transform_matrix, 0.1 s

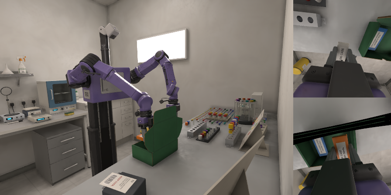R 559 -51 916, 12 1 -99, 7 -100 0, 41. L 501 233 937, 0 0 -100, 7 -100 0, 33. Base. Camera 1171 -607 1262, -74 66 -14, 67 74 -4
right matrix: 0.990 0.070 0.120 0.559 0.069 -0.998 0.007 -0.051 0.120 0.002 -0.993 0.916; gripper: 0.041
left matrix: 0.998 0.070 0.000 0.501 0.070 -0.998 0.003 0.233 0.000 -0.003 -1.000 0.937; gripper: 0.033
base: 0.000 0.000 0.000

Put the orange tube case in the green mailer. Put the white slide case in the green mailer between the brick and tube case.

right matrix: 0.990 0.069 0.121 0.570 0.069 -0.998 0.007 -0.050 0.121 0.002 -0.993 0.880; gripper: 0.035
left matrix: 0.997 0.071 0.000 0.501 0.071 -0.997 0.003 0.233 0.000 -0.003 -1.000 0.938; gripper: 0.028
